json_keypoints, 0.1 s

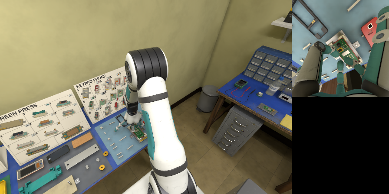R 503 -132 57, 2 -2 -100, -100 -2 -2, 20, tips 0 -18 133, 113 -36 129, 11 14 133, -10 15 133, -112 -36 129. Base. Camera 9 137 850, 58 -43 -69, -60 -80 0
{"arm": {"points": [500.3, -129.8, 176.9, 523.0, -131.3, 57.5, 483.2, -132.0, 56.5], "thumb": [0.0, -17.7, 132.7], "index": [112.5, -36.4, 129.1], "middle": [10.6, 14.4, 132.9], "ring": [-10.4, 14.8, 133.0], "little": [-112.2, -36.4, 129.3]}, "base": [0.0, 0.0, 0.000]}

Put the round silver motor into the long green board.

{"arm": {"points": [504.3, -133.4, 177.0, 526.8, -134.9, 57.5, 487.4, -135.5, 56.5], "thumb": [0.0, -17.2, 132.7], "index": [112.3, -36.3, 129.3], "middle": [10.2, 14.3, 132.9], "ring": [-10.2, 14.3, 133.0], "little": [-112.1, -36.3, 129.5]}}
